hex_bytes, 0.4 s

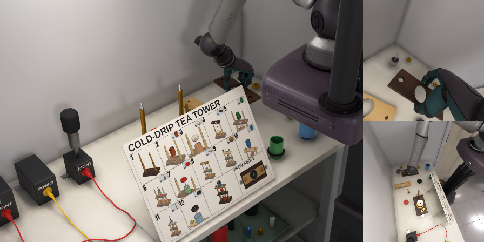R 137 1045 1612, 0 100 0, 81 0 59, 51, tips 15 13 124, 23 79 125, 6 79 125, -10 42 56, -22 42 51. Base. Camera 1170, -3 59 81, 100 5 0

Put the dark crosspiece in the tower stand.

8245555AF8138124779DE800800800800800800800800800800800800800800800800800800
